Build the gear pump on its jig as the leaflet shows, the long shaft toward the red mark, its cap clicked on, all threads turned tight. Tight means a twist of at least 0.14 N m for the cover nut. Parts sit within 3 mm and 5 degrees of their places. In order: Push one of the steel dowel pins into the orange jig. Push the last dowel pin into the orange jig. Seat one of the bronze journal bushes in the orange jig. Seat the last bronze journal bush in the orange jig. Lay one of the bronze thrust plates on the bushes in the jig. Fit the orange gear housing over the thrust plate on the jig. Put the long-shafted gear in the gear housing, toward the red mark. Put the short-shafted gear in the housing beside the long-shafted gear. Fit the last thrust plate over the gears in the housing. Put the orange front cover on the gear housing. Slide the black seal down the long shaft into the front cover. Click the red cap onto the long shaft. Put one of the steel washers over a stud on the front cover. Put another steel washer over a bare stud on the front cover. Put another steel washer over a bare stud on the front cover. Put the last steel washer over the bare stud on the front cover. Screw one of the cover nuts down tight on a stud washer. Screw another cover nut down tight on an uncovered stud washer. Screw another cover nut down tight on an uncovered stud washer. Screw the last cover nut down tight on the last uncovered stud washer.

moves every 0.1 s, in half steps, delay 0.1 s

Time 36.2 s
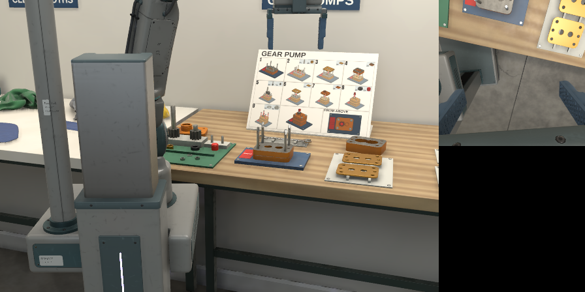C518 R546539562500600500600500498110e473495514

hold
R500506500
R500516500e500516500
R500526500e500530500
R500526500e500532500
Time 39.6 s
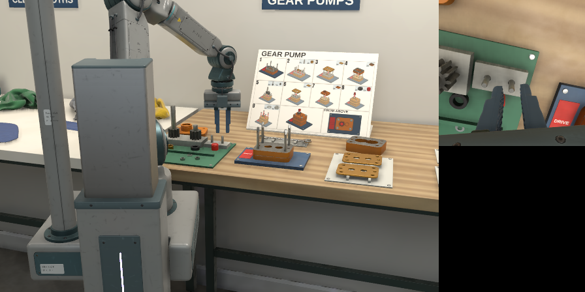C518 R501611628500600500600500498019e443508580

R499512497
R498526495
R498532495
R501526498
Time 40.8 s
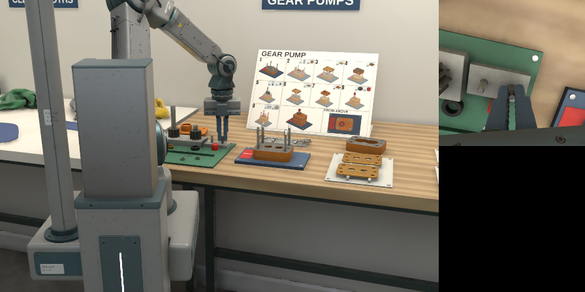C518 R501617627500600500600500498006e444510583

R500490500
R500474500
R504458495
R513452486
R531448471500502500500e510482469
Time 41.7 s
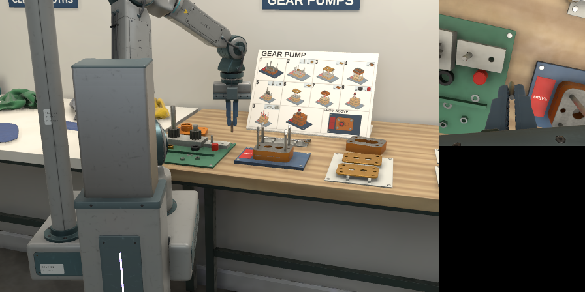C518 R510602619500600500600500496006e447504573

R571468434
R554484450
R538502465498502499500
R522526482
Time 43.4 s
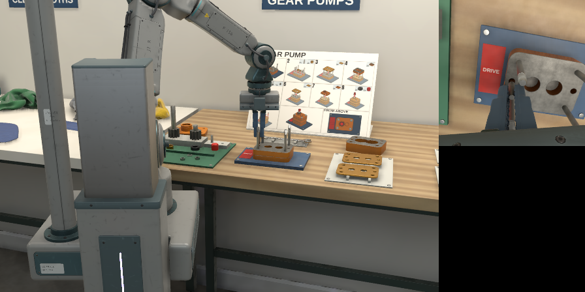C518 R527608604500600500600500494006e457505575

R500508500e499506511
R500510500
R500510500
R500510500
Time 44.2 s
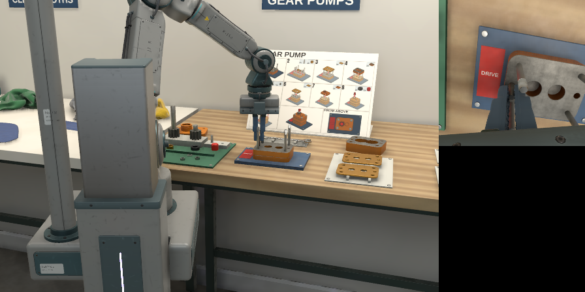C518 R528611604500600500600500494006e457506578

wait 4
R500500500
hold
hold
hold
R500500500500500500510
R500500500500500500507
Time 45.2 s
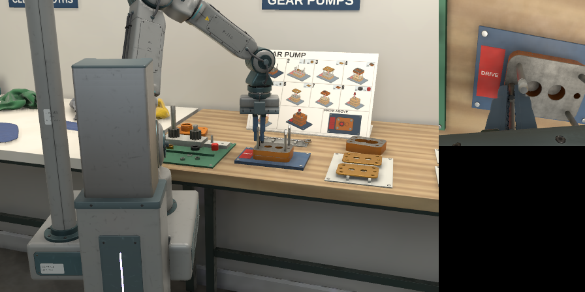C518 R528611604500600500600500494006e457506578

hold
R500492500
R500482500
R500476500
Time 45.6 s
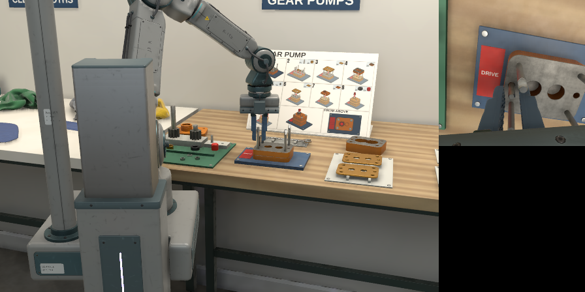C518 R528610604500600500600500494016e457506577

R500480500
R500488500
hold
hold
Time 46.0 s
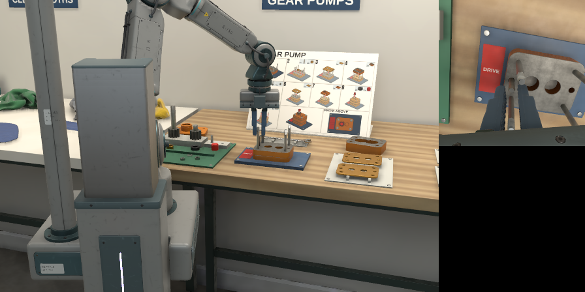C518 R528606604500600500600500494013e457505575

hold
R500500500500500500487
hold
hold
hold
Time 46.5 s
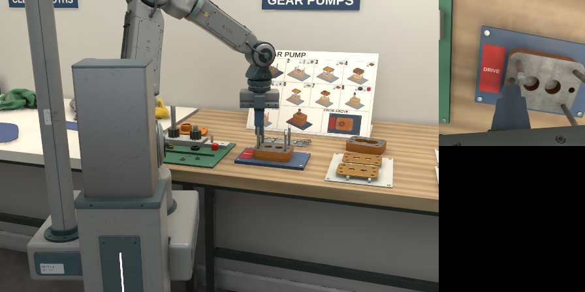C518 R528606604500600500600500494000e457505575

R500502500
R500506500
R500512500
R500516500
R500516500
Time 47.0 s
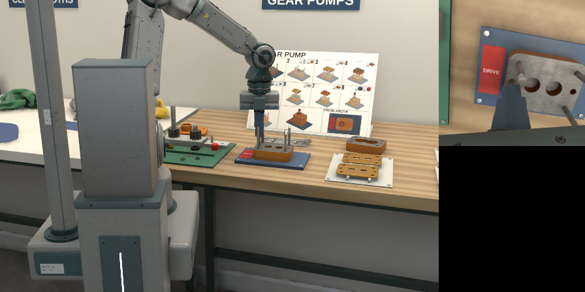C518 R528607604500600500600500494000e457505576

R500522500
R500526500
R498528499
R498526499
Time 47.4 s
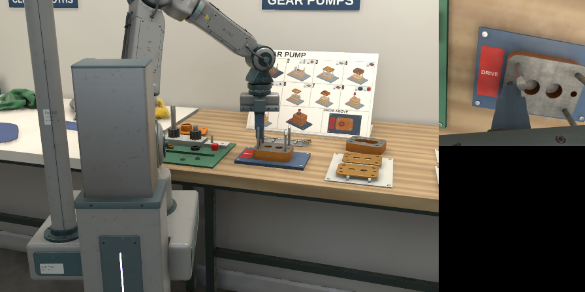C518 R528609604500600500600500494000e457506577

hold
R498520499
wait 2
R498506499
R498494499
R498484499
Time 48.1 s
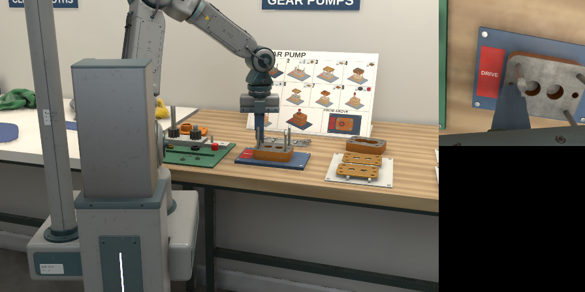C518 R528610604500600500600500494000e458506577

R498478499
R500484500
hold
hold
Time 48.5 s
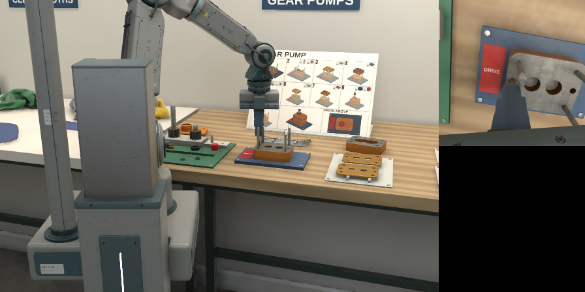C518 R527607604500600500600500494000e457505575

hold
R500482500500500500519
R500462500e490492484
R500446500e487488476
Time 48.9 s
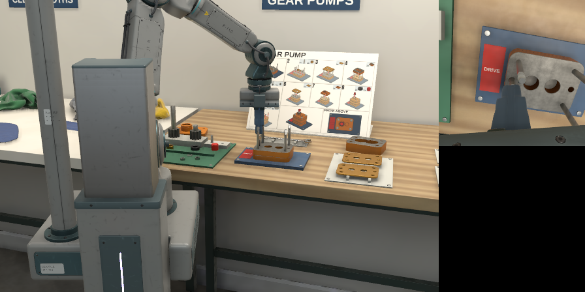C518 R528604604500600500600500494013e457504574

R497444501e489488473
R487458509
R472478522
R452498537
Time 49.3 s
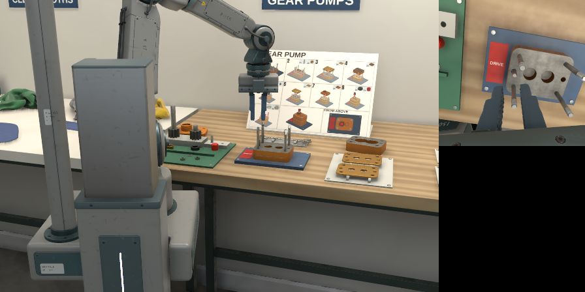C518 R526595605500600500600500494019e454502569

R437510550
R420520562
R410528570
R410538570e458512524
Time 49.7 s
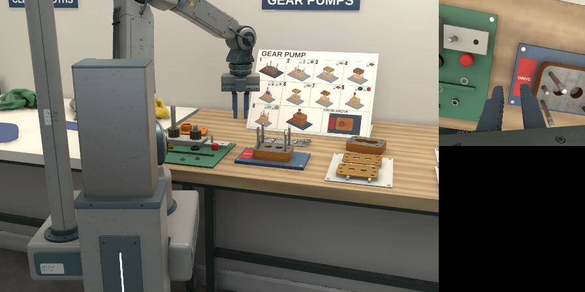C518 R512597615500600500600500494019e449502567

R414542566e458518533
R430544555e464518534
R445542543e475516530
R468536525e485514524
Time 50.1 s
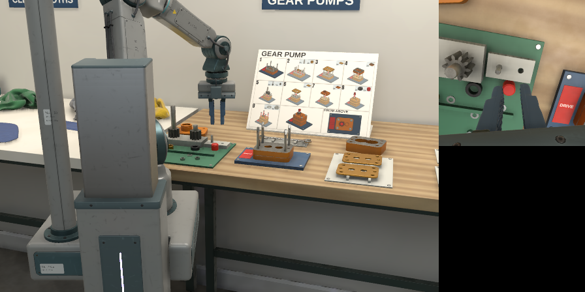C518 R496605628500600499600499494019e441505573

R482528514e492510516
R494516504e498506510
hold
hold
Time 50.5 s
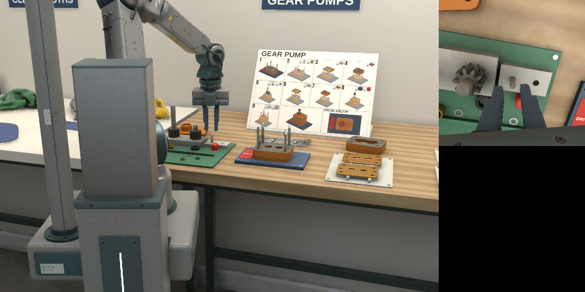C518 R492610630500600500600500494019e439507577

hold
R503516499
R503532499
R503538499
R500530500
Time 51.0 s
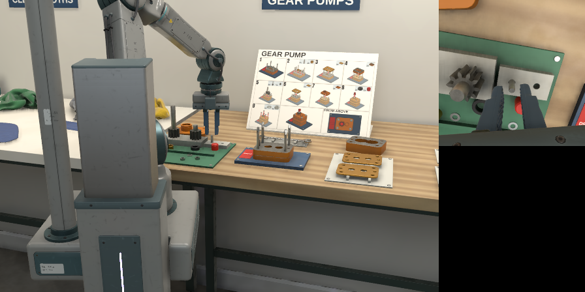C518 R493614630500600500600500494019e439508579

R500516500
R500506500
hold
hold
R500500500500500500481
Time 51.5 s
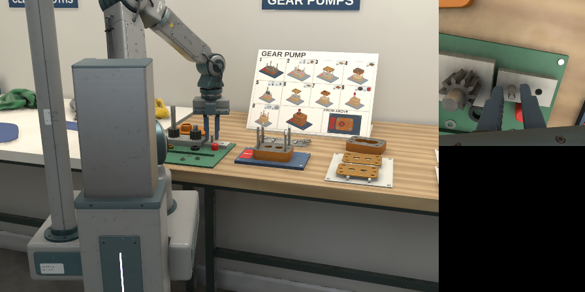C518 R493617630500600500600500494019e439509581

hold
hold
hold
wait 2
R500490500
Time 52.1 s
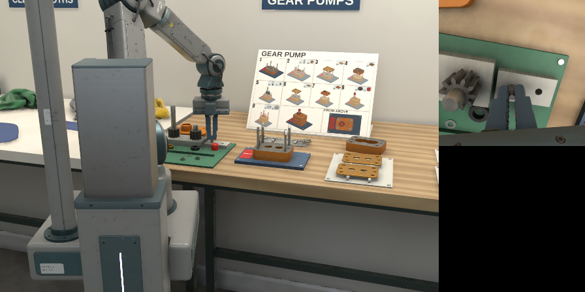C518 R493617630500600500600500494007e439509581

R500472500
R504450497
R512432493
R528420482e510478456
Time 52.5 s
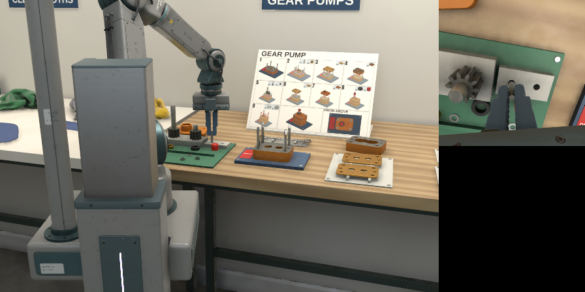C518 R493612630500600500600500494007e439507578

R549414470e519478454
R571420456e532480460
R593432444e540484470
R606450435e541492488
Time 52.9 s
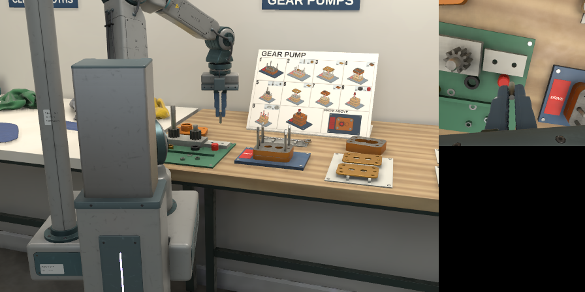C518 R502596624500600500600500494007e444503569

R610468430e544500505
R613486429e548508520
R615504430e553514534
R608526434e559522543
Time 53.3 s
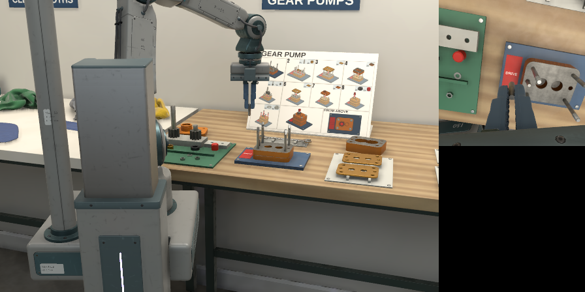C518 R524588611500600500600500494007e453502569

R600546438e565528546
R580560451e561530544
R556566466e551528537
R531562481e535522530
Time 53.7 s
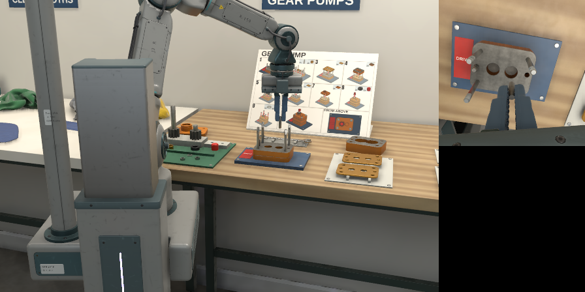C518 R544596599499600500600501494007e465507578

R513550491
R504530497
R500512500
hold
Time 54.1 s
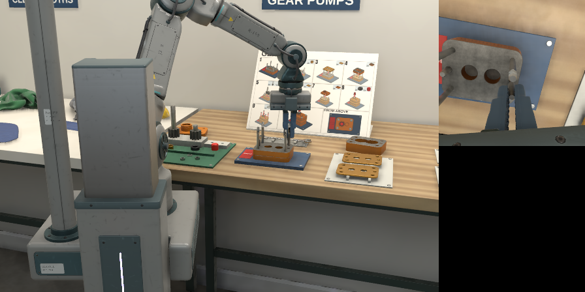C518 R548607597500600500600500494007e470511583

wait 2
R500500500
R500504500
R500508500
R499510502
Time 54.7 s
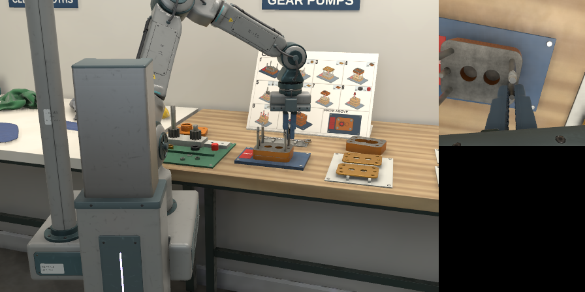C518 R549607597500600500600500494007e471511583

R499508502
R500508500
R500508500
R500510500
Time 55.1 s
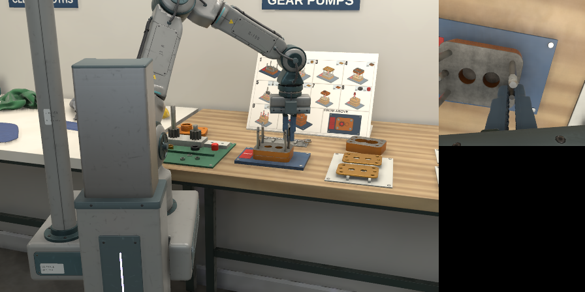C518 R549609597500600500600500494007e471512583

R500510500
R500514500
R500514500
R500500500
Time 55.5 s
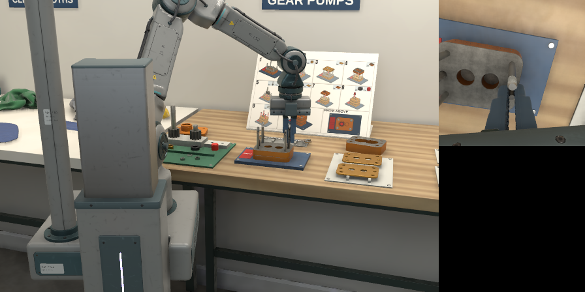C518 R549610597500600500600500493007e472512584

hold
hold
hold
hold
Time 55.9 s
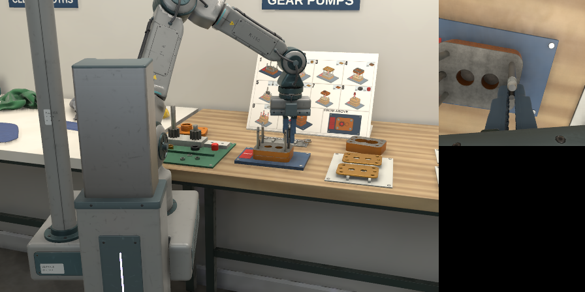C518 R549610597500600500600500494007e472512584

hold
R500498500500500500510
R500498500500500500506
hold
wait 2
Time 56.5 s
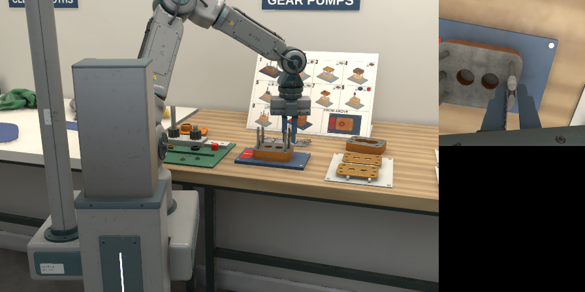C518 R549610597500600500600500494013e472512584

R500494500
R500486500
R500482500
R499484502
hold
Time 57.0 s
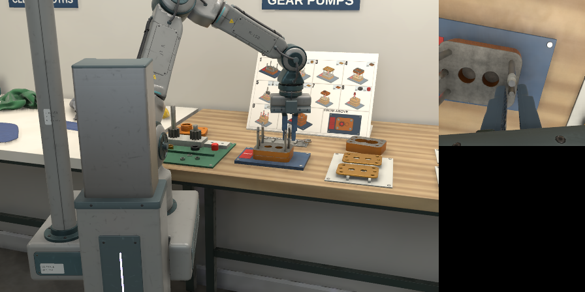C518 R549608597500600500600500494013e471511583

hold
hold
R500500500500500500487
hold
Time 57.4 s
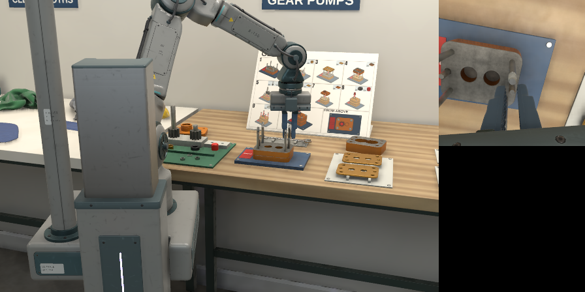C518 R549607597500600500600500494013e471511582

hold
hold
R500502500
R500508500
R500514500
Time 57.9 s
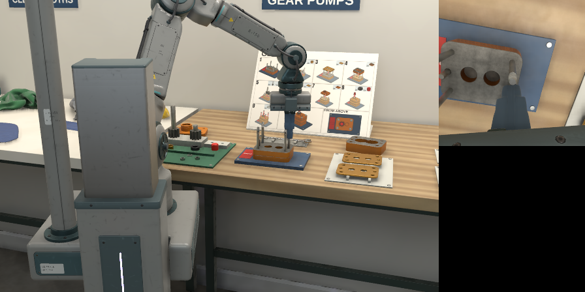C518 R549607597500600500600500494000e471511582

R498518499
R498524499
R498528499
R497530501
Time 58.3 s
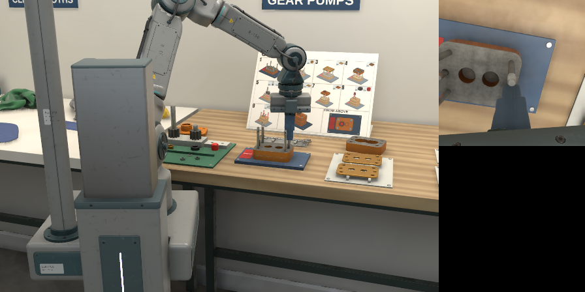C518 R549608597501600500600499494000e471511583

R497532501
R497530501
hold
hold
R498512499
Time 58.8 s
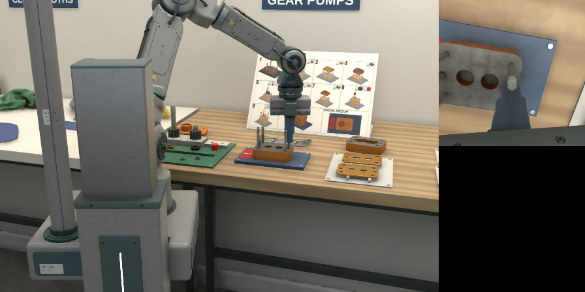C518 R549610597501600500600499494000e472512583

R498498499
R498486499
R498478499
R500482500
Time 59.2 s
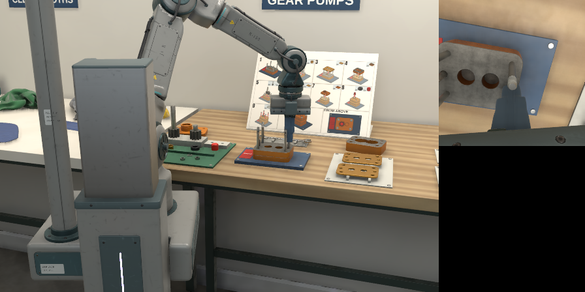C518 R549609597500600500600500494000e471511583

hold
hold
hold
R500480500500500500532e492496498
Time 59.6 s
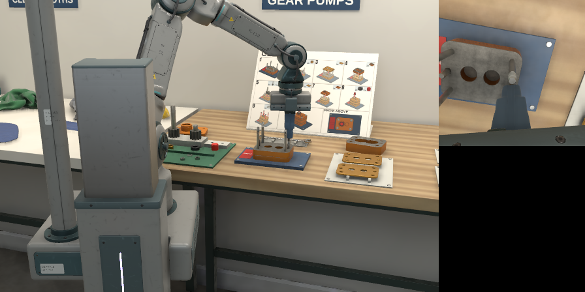C518 R549607597500600500600500493000e471510582

R497460501e485490491
R484442506e473482477
R466438511500498500500e463474465
R441442519e449468454
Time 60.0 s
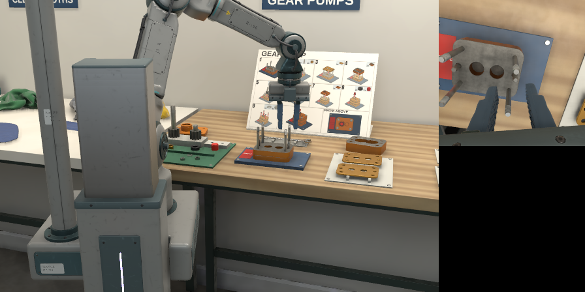C518 R547598598500600500600500494032e468509580

R417454527500496500500e440466443
R394470534500496500500e437466431
R378482540499494502500
R370496541499494502500
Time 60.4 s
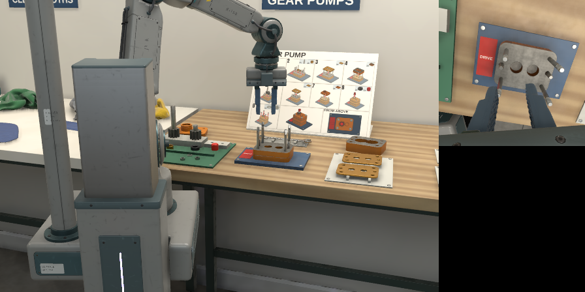C518 R529590603501600500600499496032e457502568

R370506543
R370514543500496500500
R371520544502494501500
R372526542501494503500
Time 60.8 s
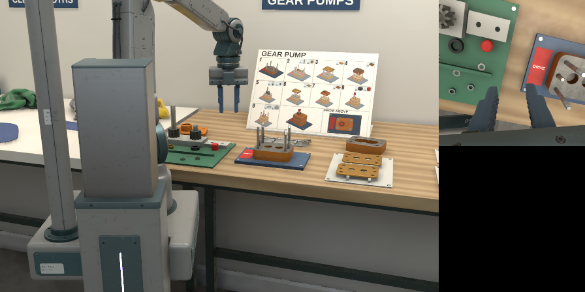C518 R503591611501600500600499500032e452497550

R372532542499496502500
R372538542499496502500
R375544541500494500500e453506529
R383550538e439510540
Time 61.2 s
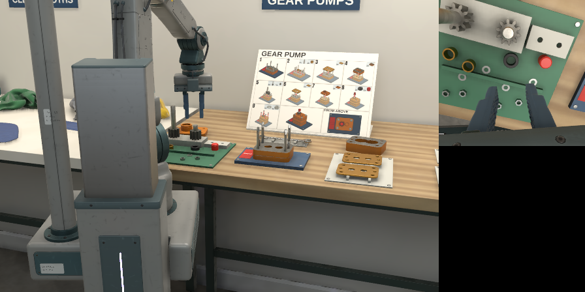C518 R477598619500600499600500503032e451496547

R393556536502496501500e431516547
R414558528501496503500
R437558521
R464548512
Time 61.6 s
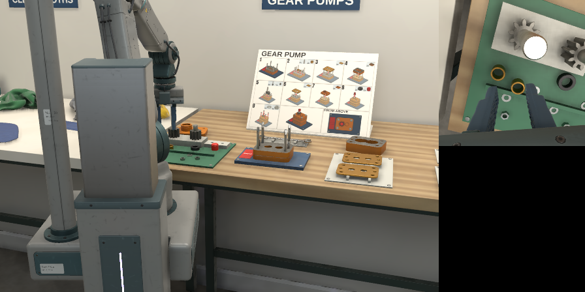C518 R457609625500600500600500506032e438499555

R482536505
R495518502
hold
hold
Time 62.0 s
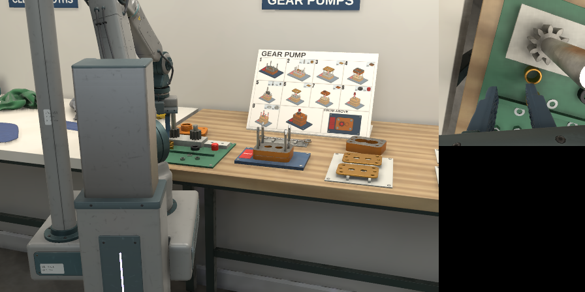C518 R453616626500600500600500506032e433502561

hold
R503484499
R502472501
R504474502504508500500
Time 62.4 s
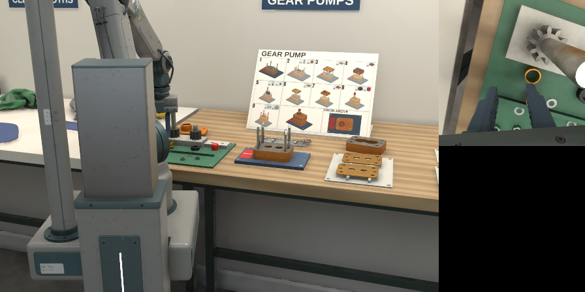C518 R453614626500600500600500507032e433501561

R505486503507516499500
R507494503507520499500
R508498502507520499500
R510502502509524500500
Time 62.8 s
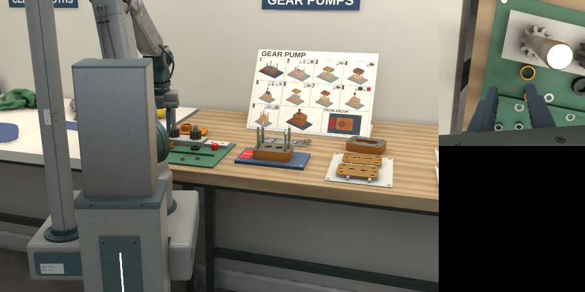C518 R454611627500600504600500496032e435500557

R512502503512526499500
R514504507512530497500e495498491
R514506507512532497500e490500493
R514508507512532497500e486502496
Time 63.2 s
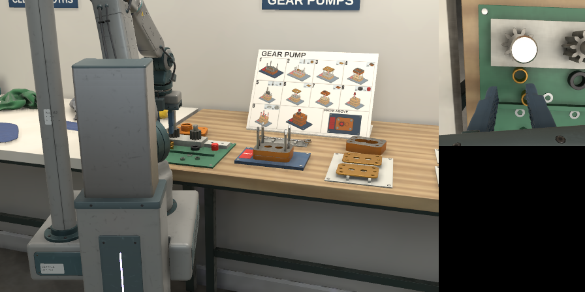C518 R457612628503599512597500477032e436499555

R514508504512530497500
R512508503509526495500
R508508502506518496500
hold
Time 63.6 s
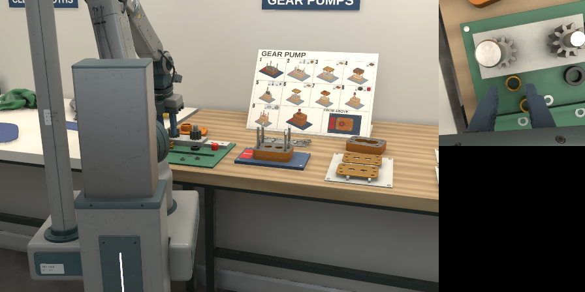C518 R459613629508598518591500458032e433499554

hold
R500500500500500500500
hold
hold
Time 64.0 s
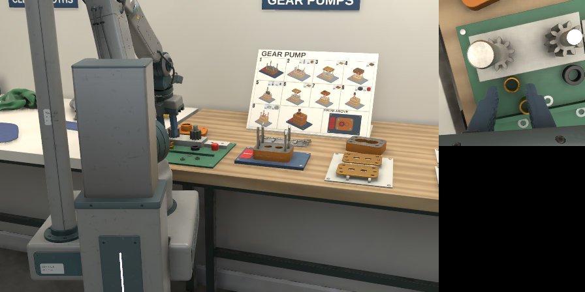C518 R459614628509598518590500456032e432500554

R502516501
R502532501
R500538500
R500532500
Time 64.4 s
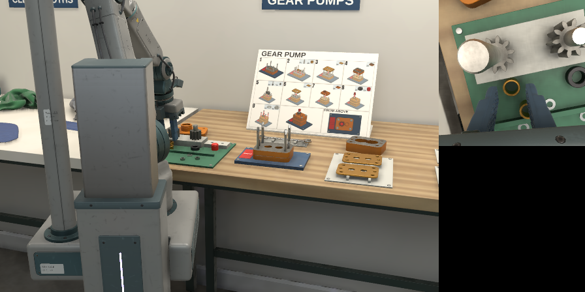C518 R460618629509598518590500456032e431501557

R500518500
hold
R500500500
hold
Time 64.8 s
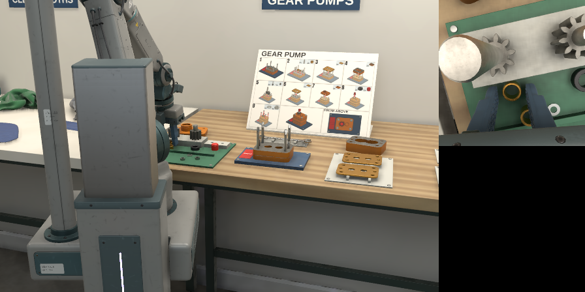C518 R460621629509598518590500456032e430502560

R500500500
R500498500500500500468
hold
R500500500
hold
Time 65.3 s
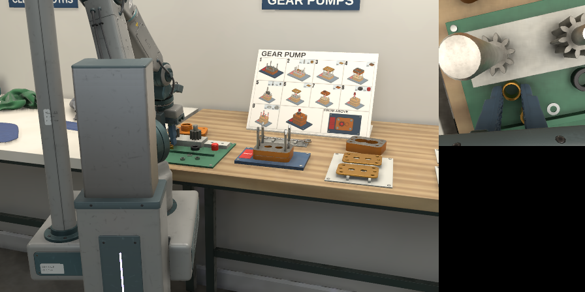C518 R459621629509598518590500456021e430502560

R502492501
R503474499500502500500
R511452496500504500500
R519434491500508500500
R540426486500516500500e533480443
